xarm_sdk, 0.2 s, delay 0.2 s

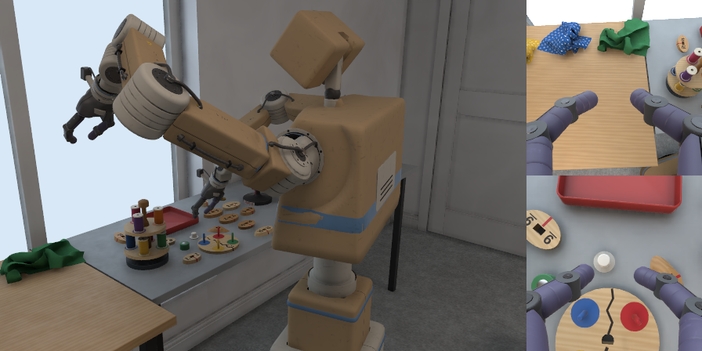R 543 -210 97, 53 -11 -84, -21 -98 0, 35, tips 0 -26 146, 0 25 147. L 492 324 478, 68 -18 -71, -26 -97 0, 28, tips 0 22 146, 0 -22 147. Base. Camera -338 1110 721, 42 -86 -30, -90 -44 0
right.set_servo_cartesian([542.9, -210.2, 97.1, 179.9, -32.7, -12.1])
right.set_gripper_position(233)
right.move_thumb(0.0, -25.9, 146.1)
right.move_index(0.0, 25.2, 146.5)
left.set_servo_cartesian([491.7, 324.0, 478.4, 179.9, -44.9, -15.1])
left.set_gripper_position(189)
left.move_thumb(0.0, 22.3, 146.3)
left.move_index(0.0, -22.3, 146.9)
base.move(0.0, 0.0, 0.0)

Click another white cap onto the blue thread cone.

right.set_servo_cartesian([550.6, -196.0, 47.6, 180.1, -32.0, -14.7])
right.set_gripper_position(235)
right.move_thumb(0.0, -26.2, 146.2)
right.move_index(0.0, 25.9, 146.4)
left.set_servo_cartesian([491.7, 324.2, 478.4, 180.0, -45.0, -15.2])
left.set_gripper_position(190)
left.move_thumb(0.0, 22.2, 146.2)
left.move_index(0.0, -22.2, 147.0)
